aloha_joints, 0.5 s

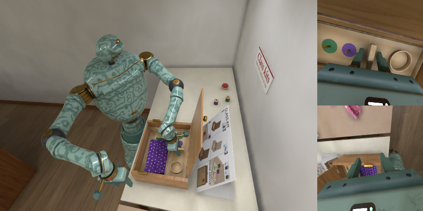R joints 102 46 -90 74 -118 103 40, 595 -316 238, 11 10 -99, -69 -71 -15, 55. L joints 87 3 -99 63 98 -96 133, 579 32 77, 21 17 -96, 63 -78 0, 39. Torso joints 324. Base. Camera 952 -276 959, -61 37 -70, 63 76 -14
[1.523, 0.051, -1.722, 1.099, 1.713, -1.679, 2.315, 0.35, 1.786, 0.804, -1.578, 1.293, -2.055, 1.801, 0.693, 0.50, 0.324, 0.000, 0.000, 0.000]

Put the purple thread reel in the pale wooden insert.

[1.679, 0.118, -1.693, 1.325, 1.899, -1.851, 2.472, 0.35, 1.786, 0.803, -1.579, 1.292, -2.055, 1.801, 0.694, 0.50, 0.325, 0.000, 0.000, 0.000]
